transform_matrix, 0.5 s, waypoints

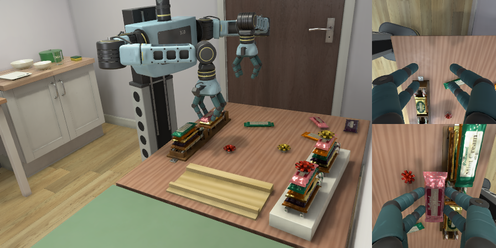R 492 -197 118, 2 1 -100, -97 -26 -2, 30, tips 19 -22 131, 19 25 131, -19 24 131, -19 -23 131. L 403 141 170, 0 -1 -100, 97 24 0, 53, tips 18 34 131, 19 -35 131, -19 -35 131, -19 34 131. Base. Camera 1193 -928 544, -69 60 -41, 68 72 -8
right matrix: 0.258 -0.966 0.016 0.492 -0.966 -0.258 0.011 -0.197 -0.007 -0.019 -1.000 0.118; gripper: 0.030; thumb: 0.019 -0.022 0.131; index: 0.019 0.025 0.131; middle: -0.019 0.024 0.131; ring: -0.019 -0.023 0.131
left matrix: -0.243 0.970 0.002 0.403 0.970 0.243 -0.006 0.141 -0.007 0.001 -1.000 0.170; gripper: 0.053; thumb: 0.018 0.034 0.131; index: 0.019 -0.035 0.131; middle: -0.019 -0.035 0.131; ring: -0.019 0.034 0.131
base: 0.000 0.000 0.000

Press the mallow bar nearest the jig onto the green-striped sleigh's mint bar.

right matrix: 0.268 -0.963 -0.002 0.451 -0.963 -0.268 -0.002 -0.284 0.001 0.003 -1.000 0.124; gripper: 0.016; thumb: 0.019 -0.014 0.128; index: 0.019 0.010 0.127; middle: -0.019 0.008 0.127; ring: -0.019 -0.009 0.127
left matrix: -0.249 0.968 -0.005 0.403 0.968 0.249 0.000 0.141 0.001 -0.005 -1.000 0.170; thumb: 0.019 0.034 0.131; ring: -0.019 0.035 0.131
